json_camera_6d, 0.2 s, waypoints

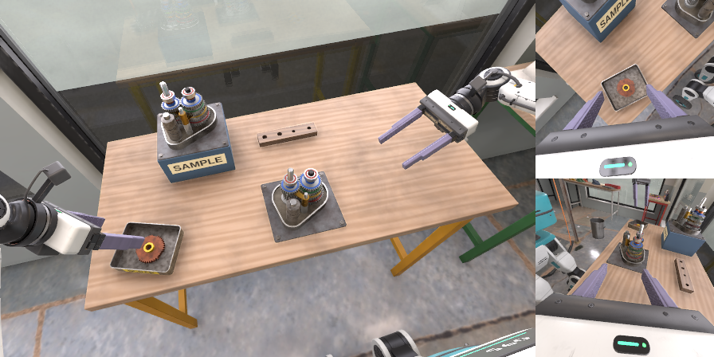R 320 -70 691, -79 58 19, -42 -74 52, 81. L -319 114 581, 19 26 95, 91 32 -27, 100. Base. Camera 684, -5 -56 -83
{"right": {"position": [0.320, -0.070, 0.691], "rotation": [-0.437, -0.332, -0.836, -0.423, -0.744, 0.517], "gripper": 0.081}, "left": {"position": [-0.319, 0.114, 0.581], "rotation": [0.378, -0.909, 0.176, 0.907, 0.325, -0.269], "gripper": 0.100}, "base": [0.000, 0.000, 0.000]}

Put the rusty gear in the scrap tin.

{"done": true}
